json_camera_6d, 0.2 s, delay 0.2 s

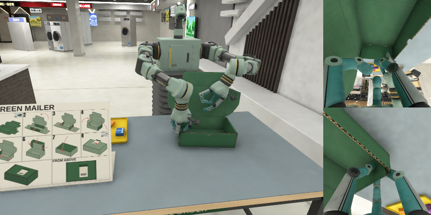R 90 123 985, 2 83 55, -98 13 -17, 13, tips 0 -14 149, -1 12 145, -17 9 143. L 217 6 1007, -53 80 29, 52 58 -63, 9, tips 0 0 147, 16 -9 108, -16 -9 108. Base. Camera 553, 2 -92 -39
{"right": {"position": [0.090, 0.123, 0.985], "rotation": [0.214, 0.539, -0.815, -0.977, 0.135, -0.167], "gripper": 0.013, "thumb": [0.000, -0.014, 0.149], "index": [-0.001, 0.012, 0.145], "middle": [-0.017, 0.009, 0.143]}, "left": {"position": [0.217, 0.006, 1.007], "rotation": [0.672, 0.180, 0.718, 0.520, 0.575, -0.631], "gripper": 0.009, "thumb": [0.000, 0.000, 0.147], "index": [0.016, -0.009, 0.108], "middle": [-0.016, -0.009, 0.108]}, "base": [0.000, 0.000, 0.000]}

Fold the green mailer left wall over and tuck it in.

{"right": {"position": [0.014, 0.114, 1.003], "rotation": [0.294, 0.530, -0.795, -0.956, 0.168, -0.241], "gripper": 0.016, "thumb": [0.000, 0.017, 0.130], "index": [-0.002, -0.014, 0.137], "middle": [-0.016, -0.003, 0.139]}, "left": {"position": [0.116, 0.002, 1.030], "rotation": [0.584, 0.156, 0.796, 0.595, 0.585, -0.551], "gripper": 0.010, "thumb": [0.000, 0.000, 0.147], "index": [0.016, -0.010, 0.108], "middle": [-0.016, -0.010, 0.108]}, "base": [0.000, 0.000, 0.000]}
